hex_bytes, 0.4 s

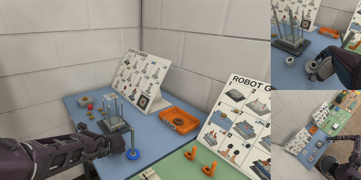R -91 454 441, -25 88 40, 84 -1 55, 28, tips 12 11 105, 13 65 105, 6 37 59, -8 33 53, -17 33 48. Base. Camera 1328, 0 44 90, 100 1 0

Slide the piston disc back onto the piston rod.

8117FF7DE800800800D8880580C7F98017F28008008017CF8027FE7D67FF8017D6800800800
